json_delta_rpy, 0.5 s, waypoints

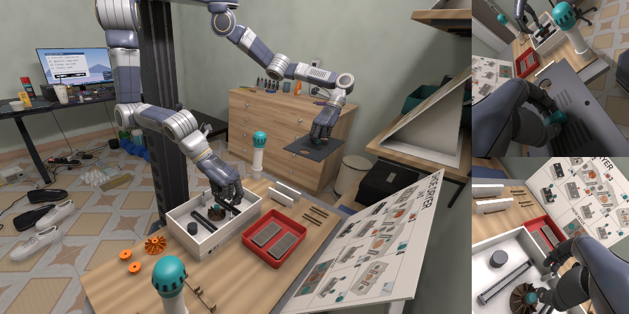R 505 -177 114, 5 0 -100, 91 41 4, 32, tips 15 23 125, 24 71 126, 6 70 125, -10 40 66, -22 39 60. L 541 296 162, 0 0 -100, 0 100 0, 9, tips 15 -35 124, 24 -59 125, 6 -59 125, -10 -41 59, -20 -38 54. Base. Camera 864 -536 529, -59 65 -48, 73 69 4

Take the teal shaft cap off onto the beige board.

{"right": {"position": {"x": -24.7, "y": -13.2, "z": -11.7}, "rotation": {"roll": 0.1, "pitch": 2.4, "yaw": 6.1}, "thumb": {"thumb_x": 0.2, "thumb_y": -0.3, "thumb_z": -0.1}, "index": {"index_x": 0.0, "index_y": -0.1, "index_z": 0.0}, "middle": {"middle_x": -0.4, "middle_y": 0.2, "middle_z": -0.1}, "ring": {"ring_x": 0.0, "ring_y": 0.0, "ring_z": 0.2}, "little": {"little_x": 0.2, "little_y": 0.0, "little_z": 0.0}}, "left": {"position": {"x": 0.0, "y": -0.1, "z": 0.8}, "grip": 0.00, "thumb": {"thumb_x": 1.7, "thumb_y": -19.0, "thumb_z": -6.6}, "index": {"index_x": -1.6, "index_y": 8.9, "index_z": -3.0}, "middle": {"middle_x": -0.7, "middle_y": 9.8, "middle_z": -4.7}, "ring": {"ring_x": -0.3, "ring_y": -0.3, "ring_z": -0.5}, "little": {"little_x": 0.3, "little_y": 0.4, "little_z": 0.2}}, "base": {"forward": 0.1, "left": -0.1, "turn_left": 0.0}}
